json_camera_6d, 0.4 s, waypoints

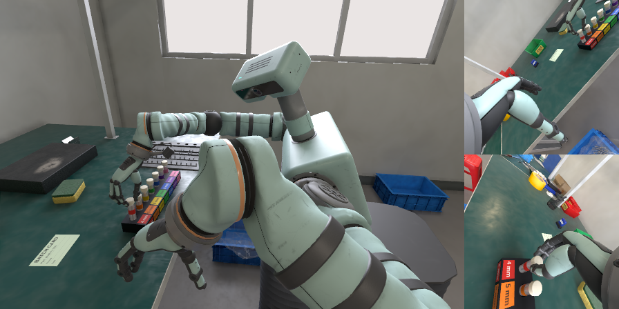R -270 120 662, 2 92 39, -72 29 -63, 14, tips 12 25 105, 20 51 106, 5 52 105. L -91 166 343, -1 90 44, 98 10 -17, 81, tips 13 10 103, 18 -89 104, 3 -90 105. Base. Camera 494, 1 -90 -44
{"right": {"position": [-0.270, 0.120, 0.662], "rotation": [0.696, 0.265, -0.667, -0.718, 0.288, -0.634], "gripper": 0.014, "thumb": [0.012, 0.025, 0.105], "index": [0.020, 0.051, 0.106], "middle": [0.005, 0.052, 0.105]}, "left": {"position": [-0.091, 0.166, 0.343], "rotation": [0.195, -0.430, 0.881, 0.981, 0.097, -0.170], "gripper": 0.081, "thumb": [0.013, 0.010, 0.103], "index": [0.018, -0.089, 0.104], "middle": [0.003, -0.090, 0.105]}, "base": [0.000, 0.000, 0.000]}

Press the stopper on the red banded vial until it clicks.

{"right": {"position": [-0.271, 0.130, 0.667], "rotation": [0.695, 0.238, -0.679, -0.718, 0.284, -0.636], "gripper": 0.000, "thumb": [0.014, 0.039, 0.101], "index": [0.019, 0.044, 0.104], "middle": [0.005, 0.047, 0.103]}, "left": {"position": [-0.091, 0.166, 0.343], "rotation": [0.195, -0.430, 0.881, 0.981, 0.097, -0.170], "gripper": 0.081, "thumb": [0.013, 0.010, 0.103], "index": [0.018, -0.089, 0.104], "middle": [0.003, -0.090, 0.105]}, "base": [0.000, 0.000, 0.000]}
